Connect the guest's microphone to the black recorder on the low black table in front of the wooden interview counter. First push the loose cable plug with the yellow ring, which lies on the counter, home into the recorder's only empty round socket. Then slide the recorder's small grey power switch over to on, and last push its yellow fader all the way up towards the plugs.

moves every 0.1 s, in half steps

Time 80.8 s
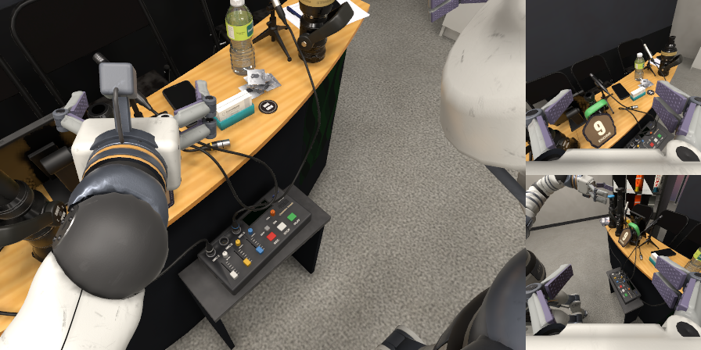C555 R568582372413535466466505594120e665594354 L463573330481531593598516514120e460569211

R500500500500500500496 L500500500500500500497
R490506502502500499500 L500506500500502500500
R476516504503502497485 L499514498502506499489
R450532506507502495500 L497530497503512497500
R423548509509504492474 L493546494502518495489
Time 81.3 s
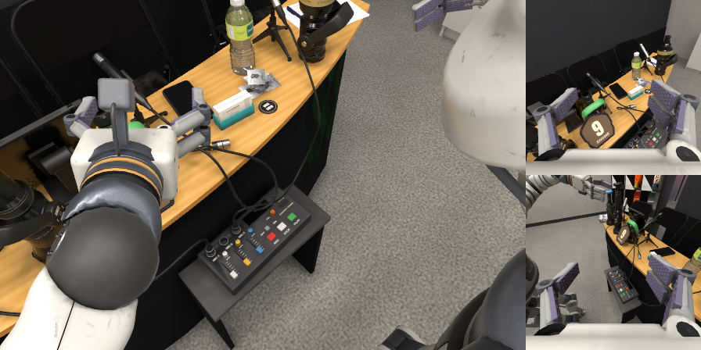C555 R562586372413538468467503594099e663593356 L462577329487530595599514509106e460571210

R403560511513506490500 L492558492501522493500
R393568513515506489490 L492562492503524492491
R388570513517506488500 L494564492505524491500
R387570516517508488487 L494564492505524491492
R387570516517508488500 L492564491504526494500
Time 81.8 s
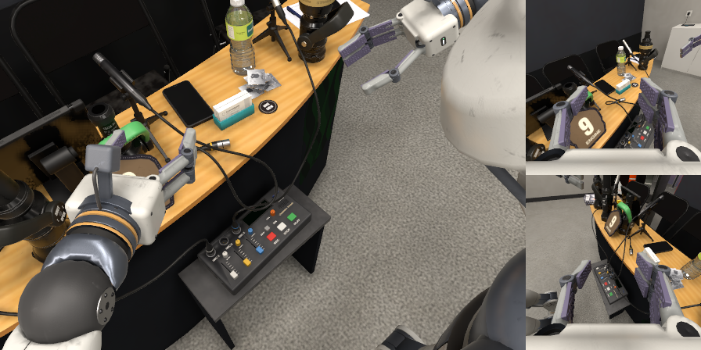C555 R535603376417550477471495595070e649584368 L461592327508527596599507489083e460580205

R389570515517508488487 L492564491504526494491
R389570515517508488500 L494564492504526494500
R389570515515508489487 L494562492506526493491
R389570515515508489500e380476525 L494562492506526493500
R389570515517508488489e374480517 L494564492506526493492
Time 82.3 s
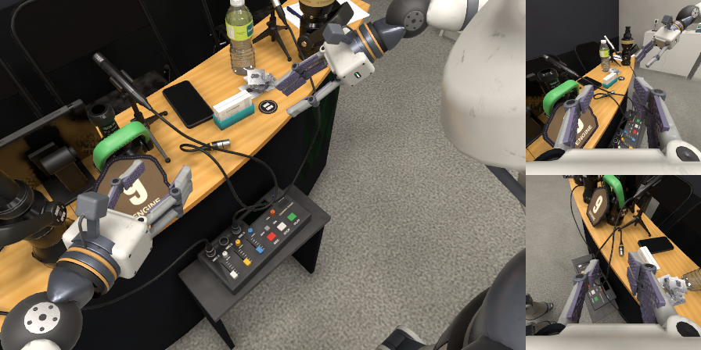C555 R507621379422561488474486595043e621576378 L459608325531522593595503468061e459591206

R391568514517508488500e370486506 L494562492506524493500e493546520
R393568515517508488496 L494564492505524491491e494554527
R403566513514506492500 L493564490503524492500e495558530
R417564509511504495500 L493566490504526494493e498556536
R433564507 L494564492504524494500e498554542
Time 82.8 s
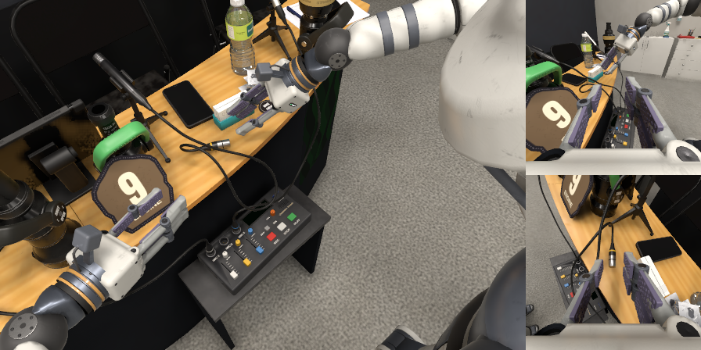C555 R483638381427568497476478594033e592577377 L457624322551516585586499449040e457603213

R445558504 L495560493504524494497e500546546
R460550502 L497552493502520495500e500538541
R472534501 L498536494502514495500e501528532
R484518503 L499520498e501516517
L500508500500502500500
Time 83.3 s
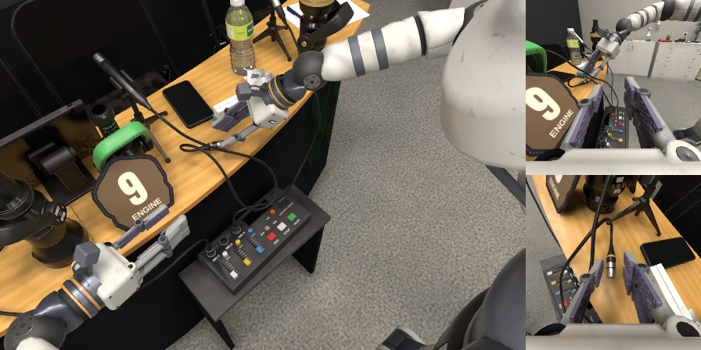C555 R475647382426568498476477594033e581585375 L456633321562512578579497438036e458612221

hold
hold
hold
R498504501
R496510502
R496512502
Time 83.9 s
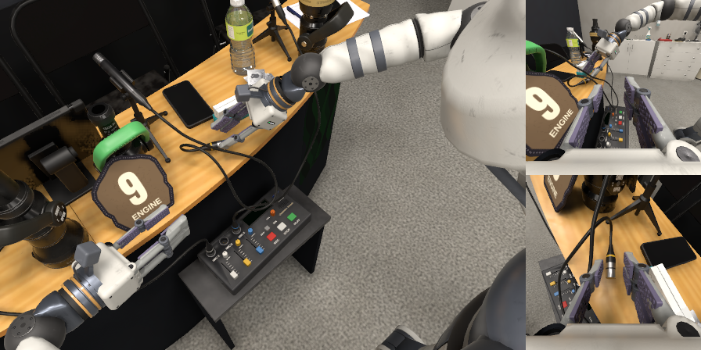C555 R475648382426568498476477594033e580586375 L456633321562512578579497438036e458612222

R496512502
R496510502 L500500500
R498512501
R500512500
R500512500
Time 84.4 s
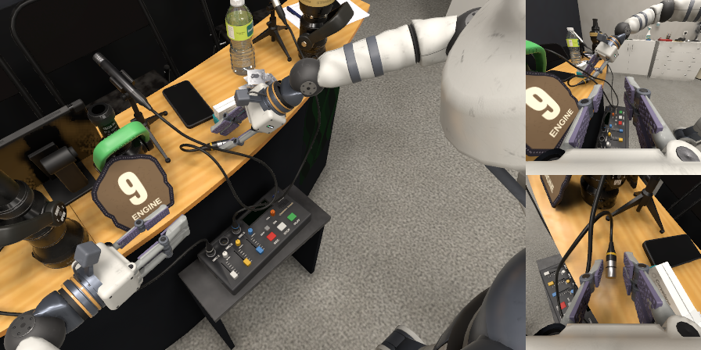C555 R474651382426567498476477594033e579588375 L456633321562512578579497438036e458612222

R500512500
R500512500
R500512500
R500512500
R500500500
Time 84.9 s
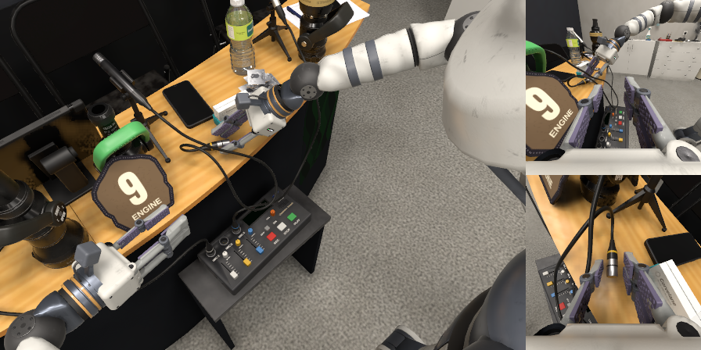C555 R474653382426567498477477594032e579589374 L456633321562512578579497438036e458612222

hold
hold
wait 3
R500500500500500500467
hold
hold
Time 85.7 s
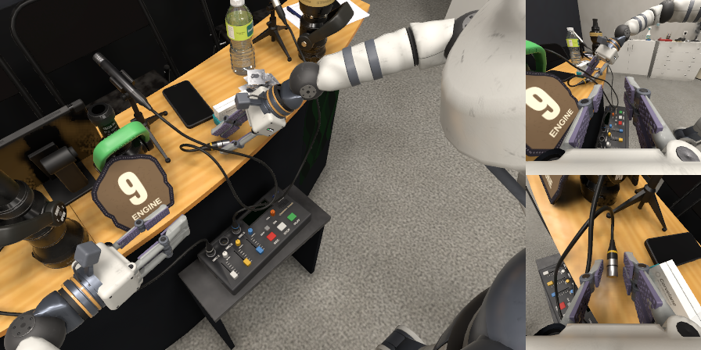C555 R474653382426567498476477594033e579589374 L456633321562512578579497438036e458612222

hold
hold
hold
hold
hold
R500498500
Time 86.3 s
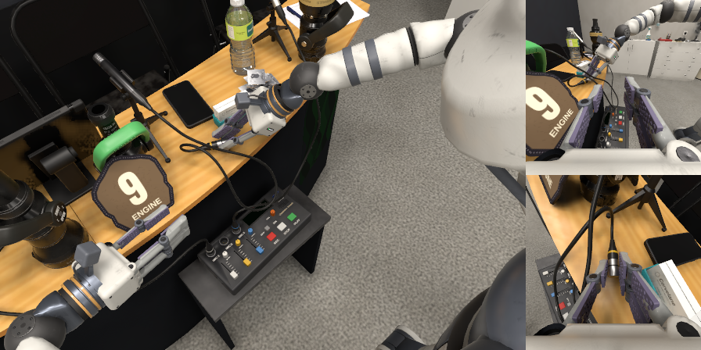C555 R474653382426567498477477594017e579589374 L456633321562512578579497438036e458612222

R500482500
R500464500
R508450499
R514452498
R512468502
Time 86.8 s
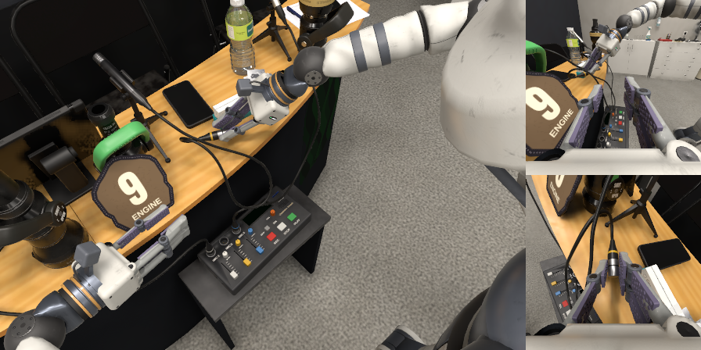C555 R476643382426567499477477594017e581583375 L456633321562512578579497438036e458612222

hold
R500498500500500500500
hold
hold
R501500497
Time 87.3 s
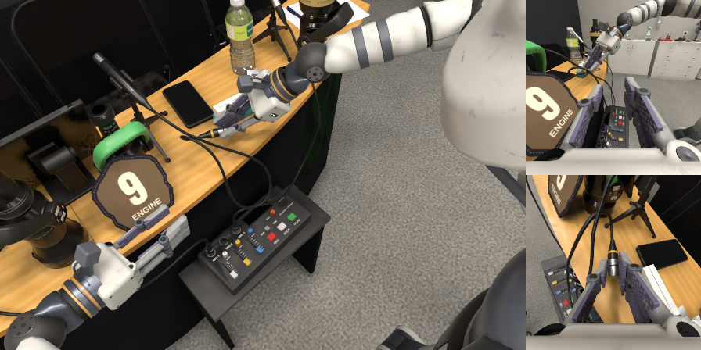C555 R476643382426568499477476594017e582581375 L456633321562512578579497438036e458612222

R508498494497498503500 L501500502
R519496488493494505500 L500500504502502499500
R538492477489490511500 L502500510504504498500e503516518
R552488465485486515500 L502500514506506498500e504522524
R558484453481480521500 L503498518507508497500e505524533
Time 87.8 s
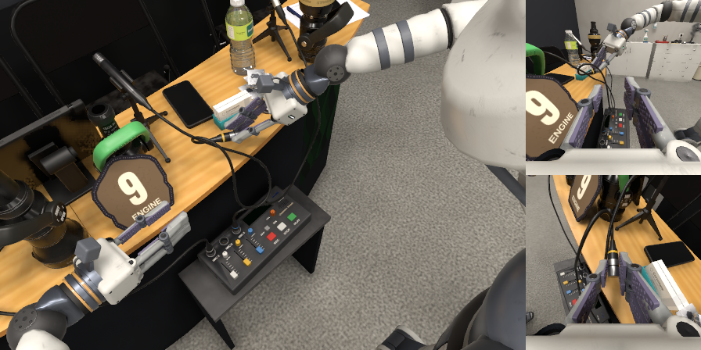C555 R484641377421561488472482594017e591584378 L456633323564509576577498436036e458615225

R552484443475476524500 L504498520509508496500
R532484438473472529500 L503498523509508496500
R513488434469470530500 L503500523509508496500
R491492434468470533500 L503500523510508498500
R477492436468470533500 L505500522510508498500
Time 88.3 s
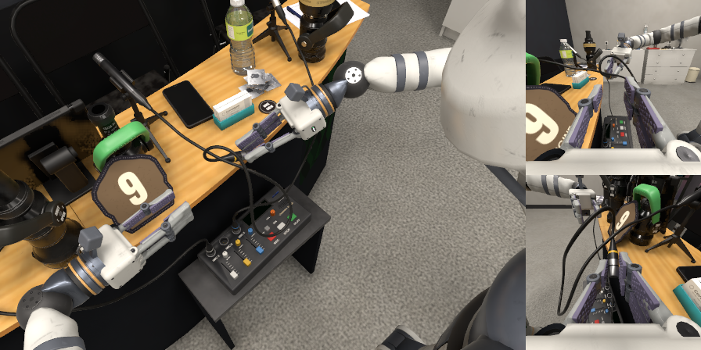C555 R488638361416535458453495588017e604606379 L457633329570501572572501430036e459619235

R461494440467470536500e448610459 L506498524509508496500
R453494451469470535500e427598451 L508498525507506497500
R450498460470474532500 L513498525506506498500
R455498465474478526500 L516500522504504498500
R466496476482484519500 L516498517
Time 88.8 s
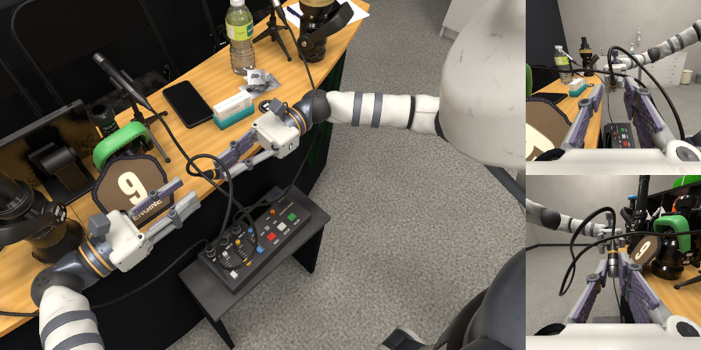C555 R478636351424500435435500576017e587626368 L460633334573496568568504427036e460620245

R477498482489490511500 L514500512
R488500492496496506500 L508500508
R496500495499498503500 L503500503
R500500500
hold
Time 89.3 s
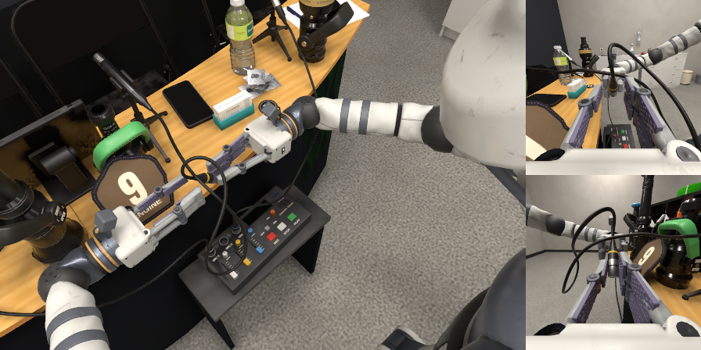C555 R476637349427495432432500573017e580627364 L462633336573496568568503427036e461621245

hold
hold
hold
hold
hold
hold
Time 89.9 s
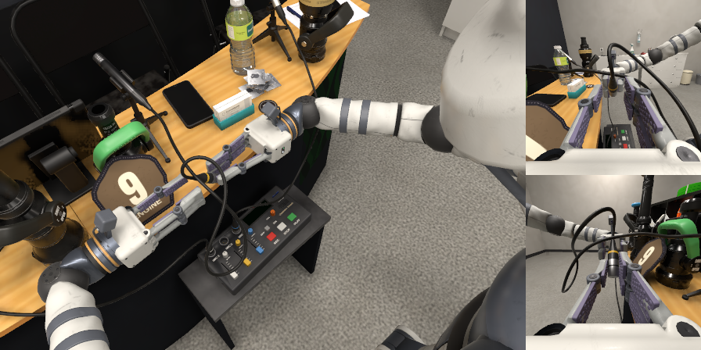C555 R476637349427496432432500573017e580627364 L462633336573496568568503427036e461621245

L507500506502500499500
L514500513
L525498522
L526498526499500498500
L524500520
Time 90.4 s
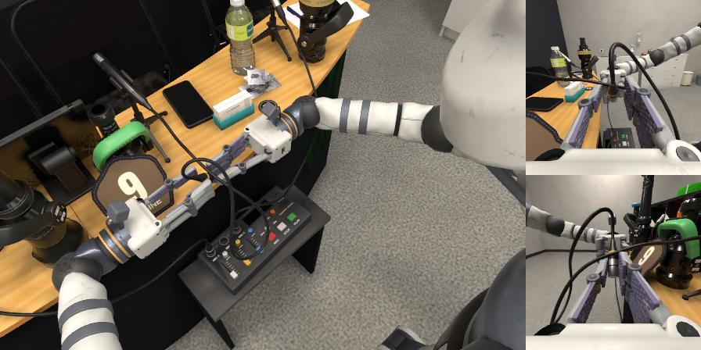C555 R476636349427496432432500573017e580627364 L466632340573495568568503427036e461622246

L517500514
hold
hold
hold
L500500500500500500464
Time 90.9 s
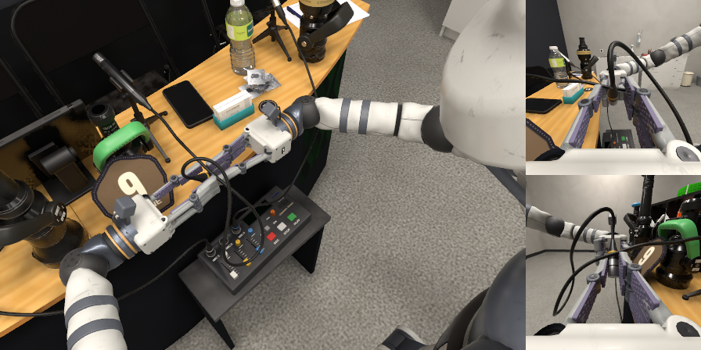C555 R476636349427496432432500573017e580627364 L468632341573495568568503427036e462622247

hold
hold
hold
hold
hold
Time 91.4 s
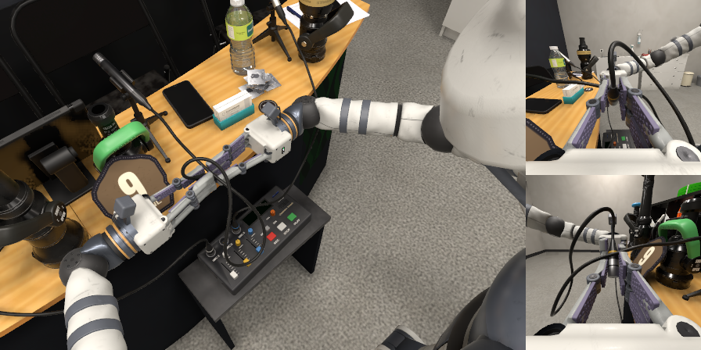C555 R476637349427496432432500573017e580627364 L468632341573495568568503427018e462622247

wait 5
R500498500500500500521
hold
hold
hold
hold
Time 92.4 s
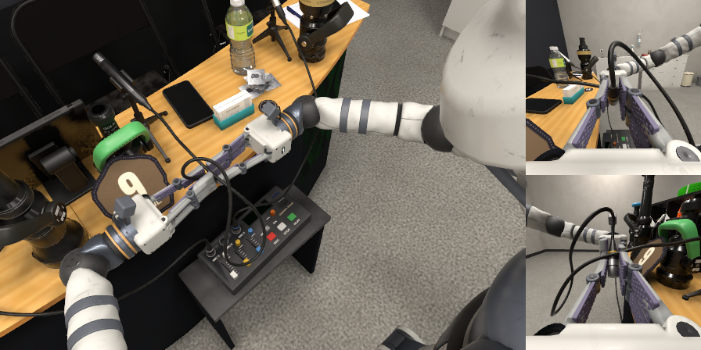C555 R476636349427496432432500573024e580627364 L468632341573495568568503427018e462622247

hold
hold
hold
R505502502 L500500500
R513504510
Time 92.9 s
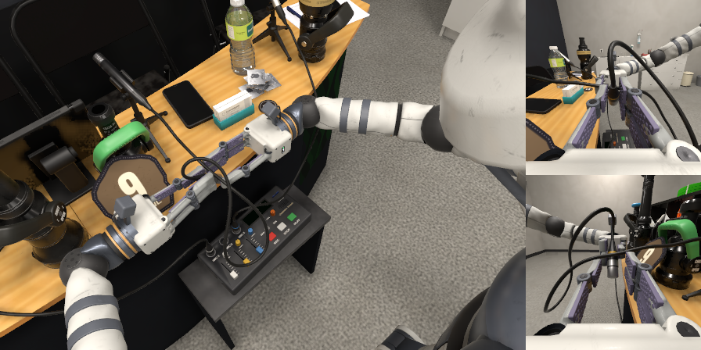C555 R476636349427496432432500573038e580627364 L468632341573495568568503427018e462622247

R528506521 L504510498495496504500
R546510532501502497500 L507524497486490508500
R562518539505506491505 L513542495474482515500
R572526541510510483500e586496529 L518558492464476522500
R574532540514514477512 L522568491457472527500
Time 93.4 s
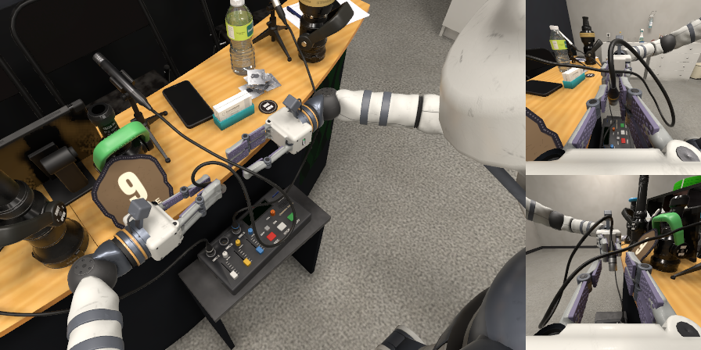C555 R488640357424502435435501576039e593627369 L470640341566513574575499434018e460620237

R576536540516518471500 L521574489455470528500
R576538540519518468505 L521574487453468529500
R577538539521518467500 L522576486453468529500e481438486
R572534537520518470507 L519568490459470526500e482430508
R563530530515516474500 L513556495467472520500e484430529
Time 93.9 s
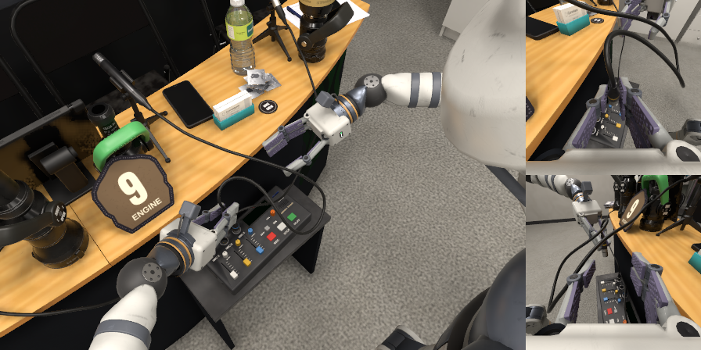C555 R506649367419532451450503586063e616617375 L476659338538554575590497457018e455608230

R553526527514512477500 L507548495472474516500e487434540
R550526526513512479505 L504548498479472511500e494468537
R548524525513512479500 L499548507485468506500
R547522523513512479500 L496546515493462503500
R542520521512510482500 L487552521499454503500
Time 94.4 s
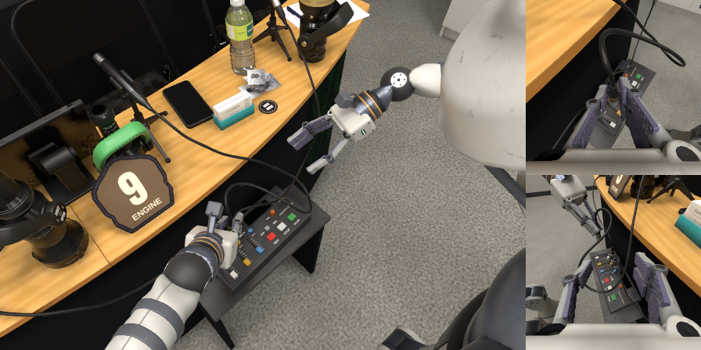C555 R519655373422552466461501592068e627608376 L477671339514568572598499481018e455605237

R534518518509508485500 L478560525503442503500
R522512510504504490500 L475566528505436502500
R509504505502502495503 L475568528505432502500
L475570528505434502500
L476570525505434502500
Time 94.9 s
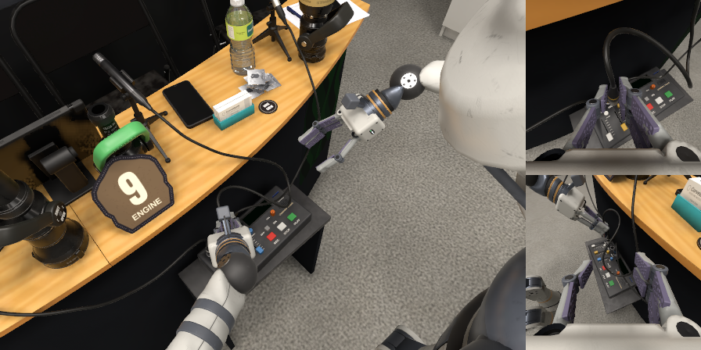C555 R524658376424559472465500594068e630605376 L472686347477566572595500531018e465630244

L479570522504442500500
L482570519503454501500
R500500500 L484566513501470502500
L486562508500484500500
L491550504
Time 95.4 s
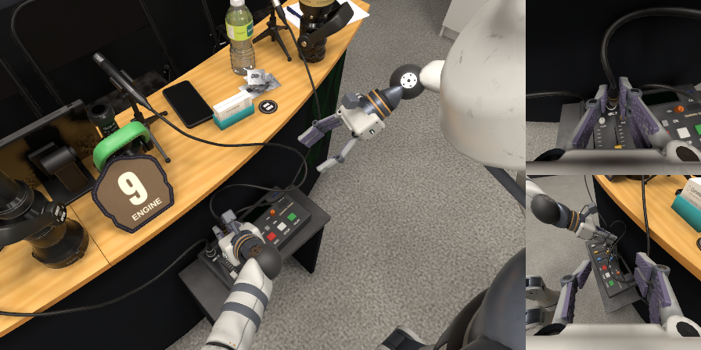C555 R524658376424559472465500594071e630605376 L468702352454563563580499559018e479642254

L493538499497496499500
L495524498
hold
hold
hold
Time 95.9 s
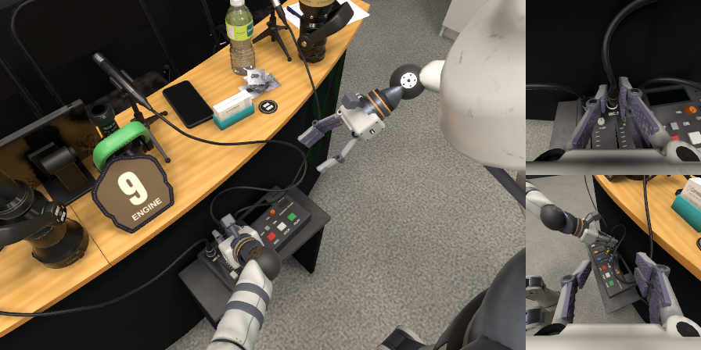C555 R524658376424559471465500594071e630605376 L468707352453564562579500561018e481644256

hold
hold
L498502496
L498504494
L498508494
L498510496
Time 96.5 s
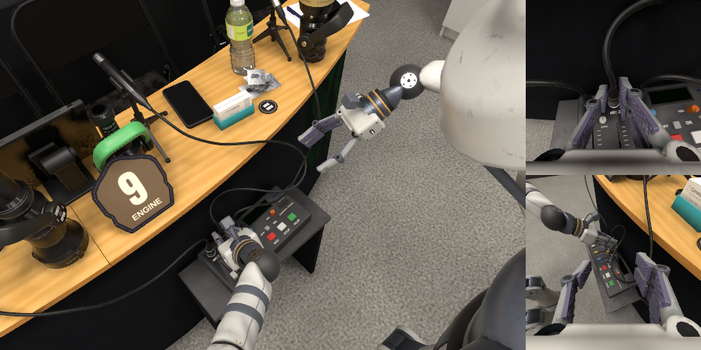C555 R524658376424559471465500594071e630605376 L467708351453564561579500561018e481644255

L499512498
L500514500
L500514500
L499514498
L499516498
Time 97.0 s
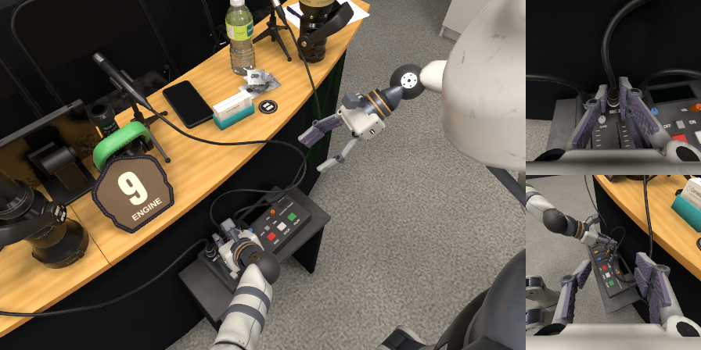C555 R524658376424559471465500594071e630605376 L467710351453563562580499561018e482645256

L499520498
L497520499
L497522499
L497524499
L497528499
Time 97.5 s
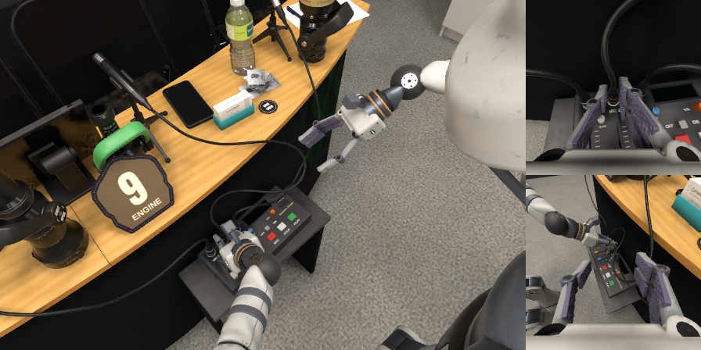C555 R524658375424559471465500594071e630605376 L467712352453563562580499561018e483645256

L497500499497500499500
hold
hold
hold
L498494501501500502500
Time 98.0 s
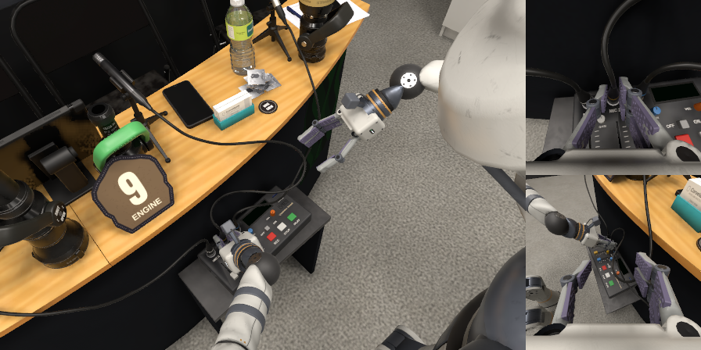C555 R524658376424559471465500594071e630605376 L467712352454564561580499561018e483645256

hold
L499494498
L499492498
L497492499
hold
hold
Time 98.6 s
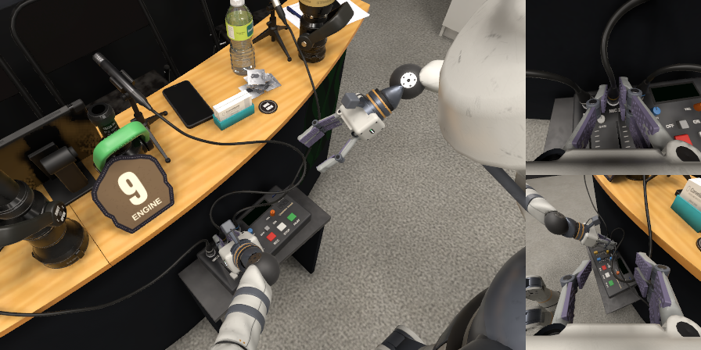C555 R524658376424559471465500594071e630605376 L467712351454564562580499561018e483645256

hold
L500500500500500500500
hold
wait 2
L502496499501500502513
hold
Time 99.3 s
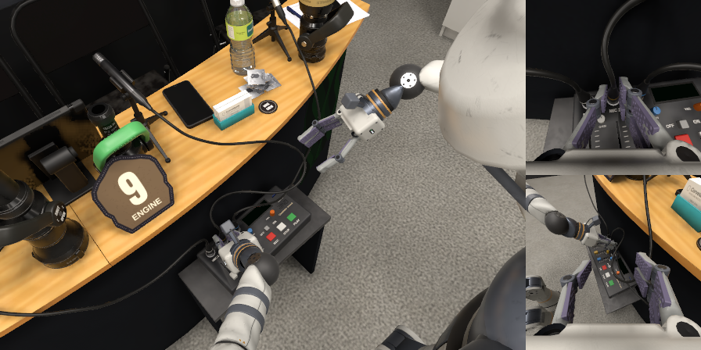C555 R524658376424559471465500594071e630605376 L467712351454564562580499561018e483645256

hold
hold
hold
R500502500
hold
L504492494
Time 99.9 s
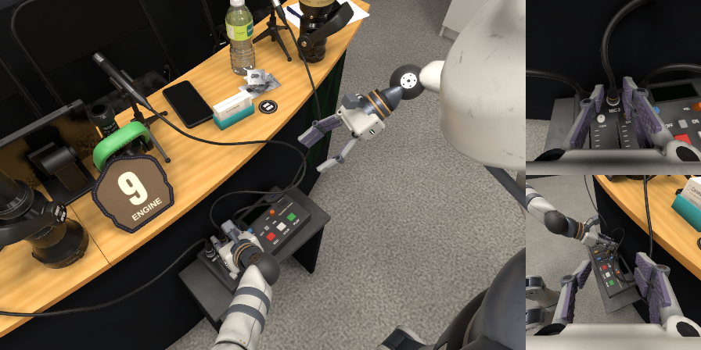C555 R524658376424559471465500594071e630605376 L467711351454563562580499561031e483645256

L508482488498500501497
L518470481
L530464479500500500481
L553474491500502500500
L572488511498502501475
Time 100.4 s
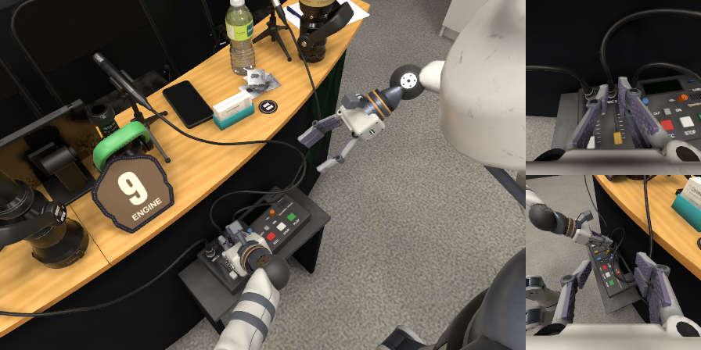C555 R524658376424559471465500594071e630605376 L473705348454564562580500560012e480645252

L582504530498504501500
L578514541
L560528538
L538536534500502500500
L518536521
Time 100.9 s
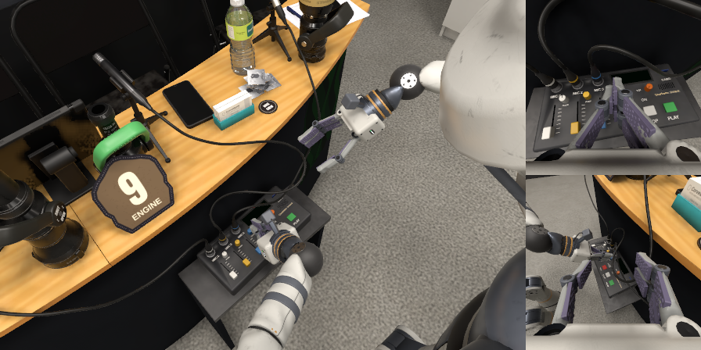C555 R524658376424559471465500594071e630605376 L489710356455564562581501559000e491648262

L507528510
L504516505
L507508506
L512502512
L516500517
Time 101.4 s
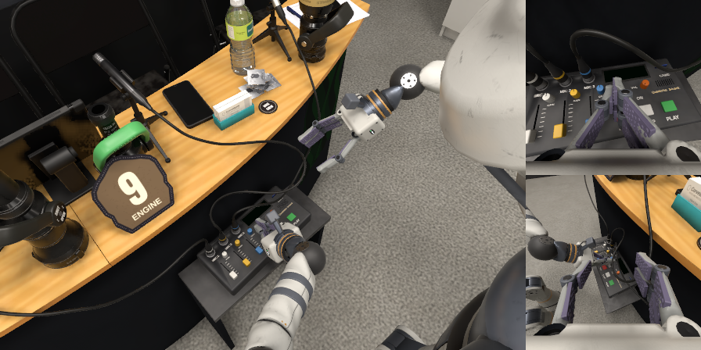C555 R524658376424559471465500594071e630605376 L491714358455564562581501558000e495649265

L519498520
L517498519
L511498511
hold
hold
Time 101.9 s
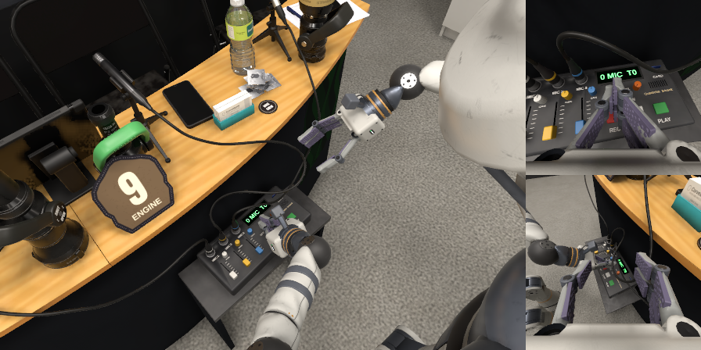C555 R524658376424559471465500594071e630605376 L494714361454564562581502559000e498649268

L503490501
L501478493
L495468474
L485470450500498500500e460506447
L479480424500496500500e457508429
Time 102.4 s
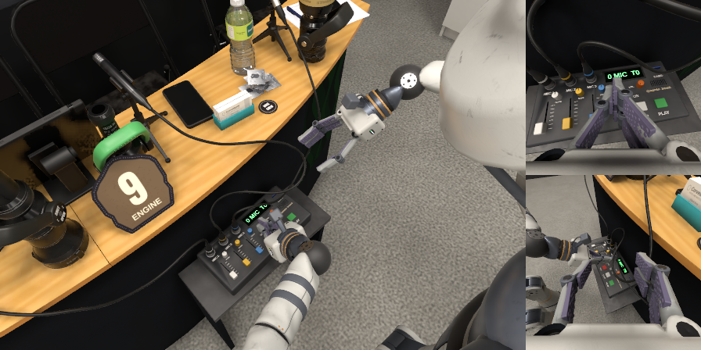C555 R524658376424559471465500594071e630605376 L493708354455564562581501559000e492649263

L476490408500496500500e458506416
L474498403500496500500
L473506407500496500500
L475518430
L479530455
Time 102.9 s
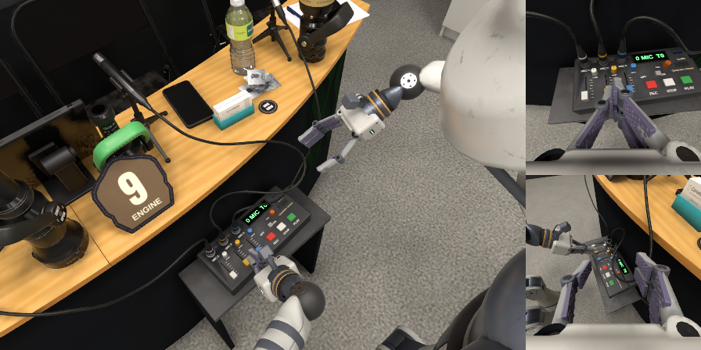C555 R524658376424559471465500594071e630605376 L486710333454564561580500560000e483649243

L485530480
L492524492
L493512505
L489504511
L480498519
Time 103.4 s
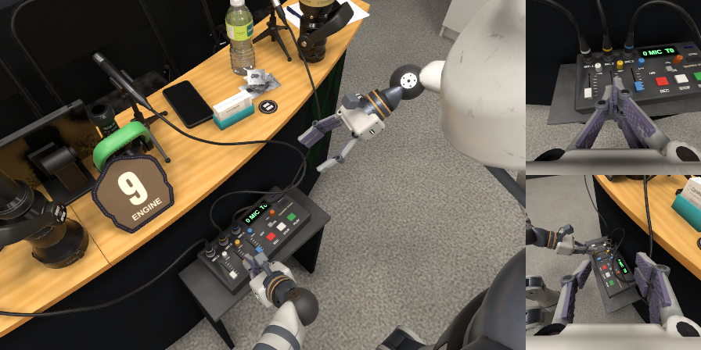C555 R524658376424559471465500594071e630605376 L484713334453564561580500561000e484649243

L474500522
L472500525
L472500527
L476498525
L478498520
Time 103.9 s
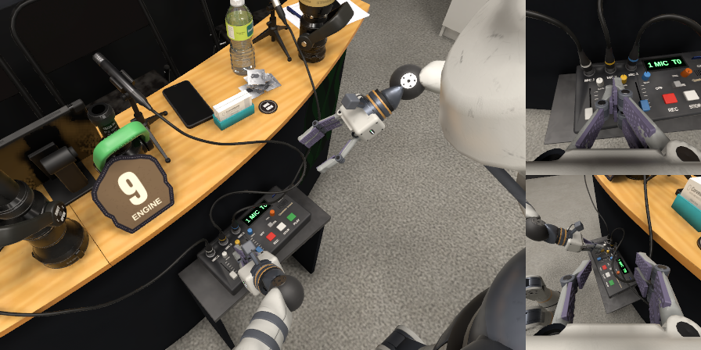C555 R524658376424559471465500594071e630605376 L478713340453564561580501561000e482648248

L484500513
L489500509
hold
hold
L497500503
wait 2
L502494499
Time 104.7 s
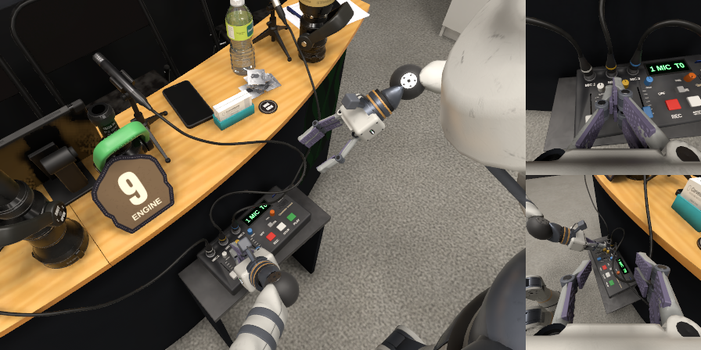C555 R524658376424559471465500594071e630605376 L476713341454565561580500561000e482647249

L507486495501498502510
L514476483501498502507
L520466470500500500523
L521456456
L519450448503500501540
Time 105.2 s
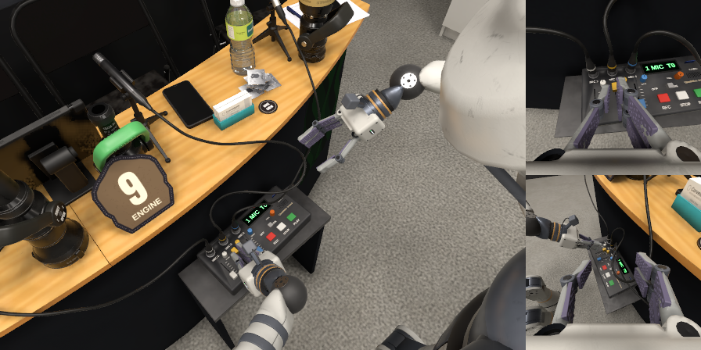C555 R524658376424559471465500594071e630605376 L479706336453564561579501561005e479646244

L515446439503500503540e482492442
L514446435503500503540
L511446434502500504540
L512448441501498502540
L508460453503498501534
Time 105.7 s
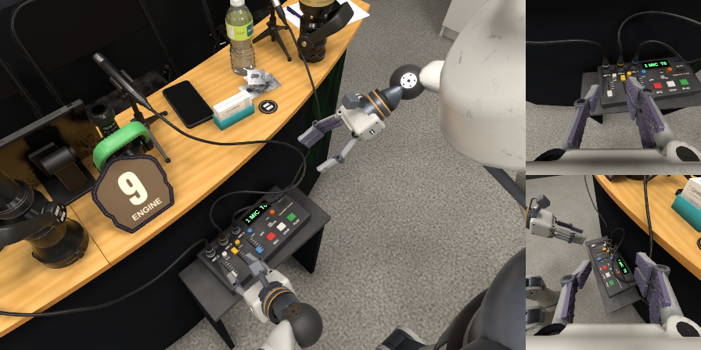C555 R524658376424559471465500594071e630605376 L483693320452562562580501561044e474642230

L506474469
L502488484
hold
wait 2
L502500499
hold
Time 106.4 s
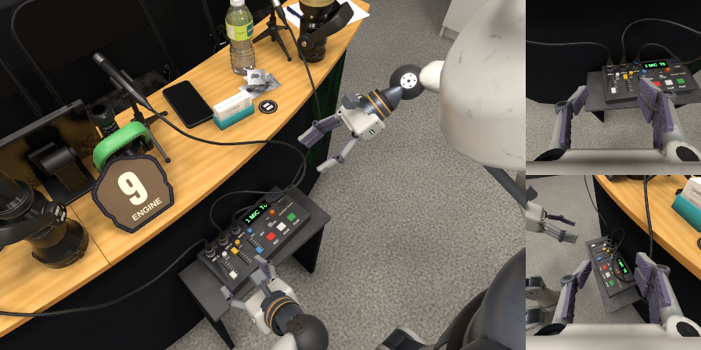C555 R524658376424559471465500594071e630605376 L484689316452562562579500561080e473641226

hold
hold
hold
hold
hold
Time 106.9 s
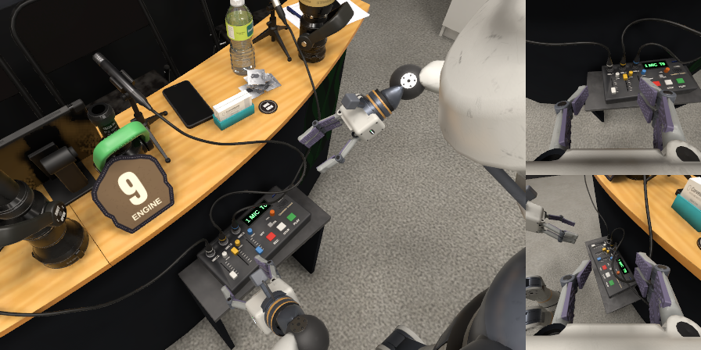C555 R524658376424559471465500594071e630605376 L484689316452562562579500561080e473641226

hold
hold
hold
hold
hold
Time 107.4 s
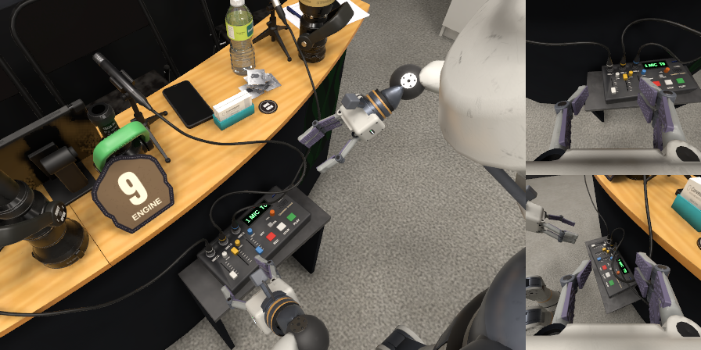C555 R524658376424559471465500594071e630605376 L484689316452562562579500561080e473641226

done
